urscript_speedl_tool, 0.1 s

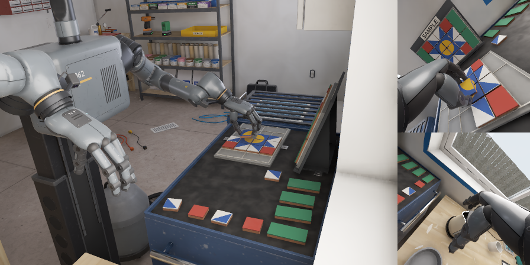R -204 326 545, 0 100 0, 90 1 -45, 96, tips 17 -13 122, 29 106 123, 6 107 125, -18 107 121. L 140 539 1147, 22 98 -2, -88 21 44, 40, tips 16 -18 123, 26 -74 125, 6 -75 124, -13 -42 56. Base. Camera 597, -3 42 91, 100 7 0

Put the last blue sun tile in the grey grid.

speedl(in_tool([0.000, 0.000, 0.000, 0.00, 0.00, 0.00]), a=5) # right
rq_move(0) # right
set_thumb([0.000, 0.000, 0.000]) # right
set_index([0.000, 0.000, 0.000]) # right
set_middle([0.000, 0.000, 0.000]) # right
set_ring([0.000, 0.000, 0.000]) # right
speedl(in_tool([-0.102, 0.009, 0.027, 0.07, 0.04, 0.00]), a=5) # left
rq_move(189) # left
set_thumb([0.000, 0.000, 0.000]) # left
set_index([0.000, 0.000, 0.000]) # left
set_middle([0.000, 0.000, 0.000]) # left
set_ring([0.000, 0.000, 0.000]) # left
set_base([0.000, 0.000, 0.00])
